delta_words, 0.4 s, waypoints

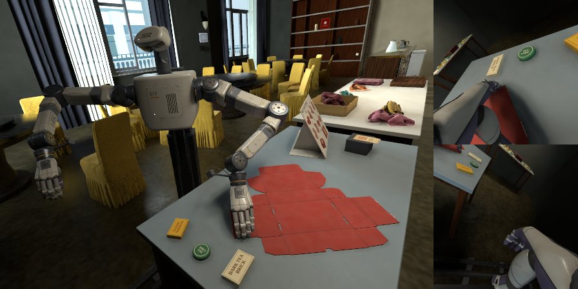R -692 486 758, 1 100 0, 47 0 -88, 67, tips 15 6 124, 21 88 126, 4 88 125, -13 88 121, -28 90 109. L 31 596 631, 1 100 -3, -3 3 100, 96, tips 15 31 111, 20 -123 114, 3 -125 113, -13 -123 111, -28 -113 96. Base. Camera 597, -3 40 92, 100 8 0

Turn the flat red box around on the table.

R near 1 tipaway 0 open 1t500500500i500500500m500500500r500500500l500500500 L left 34 down 6 away 74 tipaway 1 cw 15t500497503i501507504m501504502r500500500l500500500 B500500500
